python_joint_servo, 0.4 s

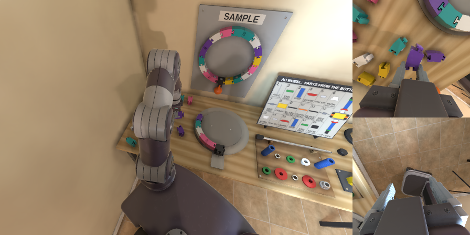R joints 55 12 23 134 1 11 9, 197 -382 836, 0 0 -100, -90 -43 0, 94. L joints 31 24 31 95 -1 30 -66, 386 388 819, 0 1 -100, -57 -82 -1, 32. Torso joints 629. Base. Head 40 54. Camera -3 47 1496, 45 38 -81, 64 -77 0
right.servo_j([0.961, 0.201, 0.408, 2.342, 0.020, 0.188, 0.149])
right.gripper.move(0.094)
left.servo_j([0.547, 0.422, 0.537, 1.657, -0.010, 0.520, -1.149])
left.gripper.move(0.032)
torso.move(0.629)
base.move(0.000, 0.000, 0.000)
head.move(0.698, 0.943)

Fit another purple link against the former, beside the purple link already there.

right.servo_j([0.961, 0.201, 0.408, 2.342, 0.022, 0.189, 0.147])
left.servo_j([0.308, 0.593, 0.446, 1.443, 0.012, 0.654, -0.528])
left.gripper.move(0.000)
head.move(0.695, 0.942)
